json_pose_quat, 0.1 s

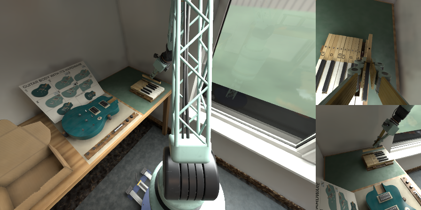R 629 -586 977, 57 -8 -82, -3 -100 8, 9. Base. Camera 29 145 1577, 42 -56 -72, -80 -60 0
{"arm": {"position": [0.629, -0.586, 0.977], "rotation": [0.043, 0.953, -0.001, 0.300], "gripper": 0.009}, "base": [0.000, 0.000, 0.000]}

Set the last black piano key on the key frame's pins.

{"arm": {"position": [0.635, -0.571, 0.966], "rotation": [0.032, 0.952, 0.001, 0.305], "gripper": 0.000}}
